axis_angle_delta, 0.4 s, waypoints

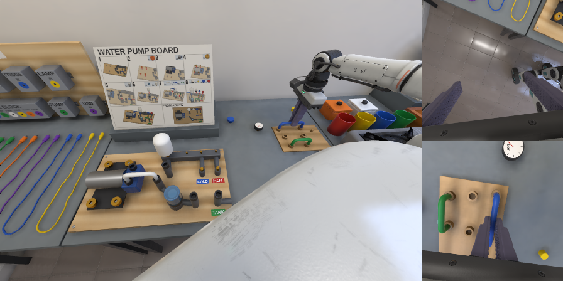R 346 -631 55, 0 0 -100, 87 -50 0, 10. L 330 430 270, 0 0 -100, 0 -100 0, 128. Base. Head -34 49. Camera 134 -44 509, 54 -37 -76, -56 -83 0

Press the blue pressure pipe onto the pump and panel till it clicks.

right position: 0.1 1.1 2.9; gripper: 0.0
base: 0.0 0.0 0.0
